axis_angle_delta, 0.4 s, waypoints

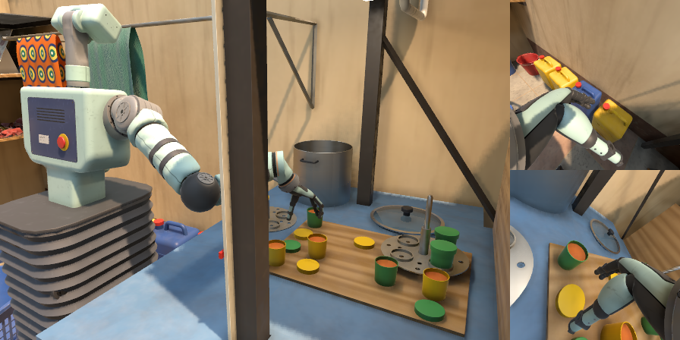R 333 -600 839, 0 0 -100, 69 -72 0, 81, tips 13 -8 104, 18 88 105, 3 88 105. L 435 80 929, 44 -57 -70, -47 -81 36, 81, tips 13 10 103, 18 -89 104, 3 -90 105. Base. Camera -625 -1011 1298, 82 50 -29, 52 -86 -2

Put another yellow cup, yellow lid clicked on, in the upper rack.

right position: 0.0 0.1 -5.0; rotation: -0.20 0.24 0.95 0.7; gripper: 6.6; thumb: 0.0 1.1 0.1; index: 0.0 -0.8 0.1; middle: 0.0 -0.8 0.0
left position: 0.0 0.0 0.0; thumb: 0.0 0.0 0.0
base: -0.1 0.0 0.0
